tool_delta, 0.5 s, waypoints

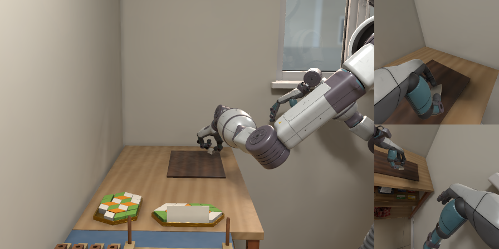R 502 381 2020, 0 100 0, -83 0 56, 119, tips 21 -14 152, 30 130 154, 6 130 155. L 122 510 1900, 19 93 33, 87 0 -49, 12, tips 24 -34 134, 26 -80 135, 9 -54 83. Base. Camera 1384, 0 20 98, 100 -1 0

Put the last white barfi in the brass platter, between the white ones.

R501500499500500500500t500500500 L354497439505500489488t500493497i501507497m500498496 B500500500
